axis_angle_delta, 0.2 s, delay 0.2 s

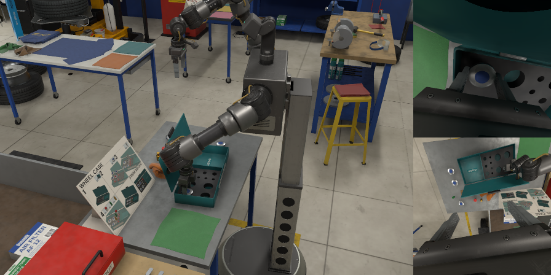R 456 -28 1428, 0 0 -100, 0 100 0, 110. L 388 214 883, 0 0 -100, -4 -100 0, 56. Base. Camera -18 1654 2168, 17 -82 -54, -98 -19 -2

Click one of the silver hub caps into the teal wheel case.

right position: 0.0 0.0 0.0
left position: 0.0 0.1 -0.2; rotation: 0.02 0.00 -1.00 1.2; gripper: 4.6
base: 0.0 0.0 0.0
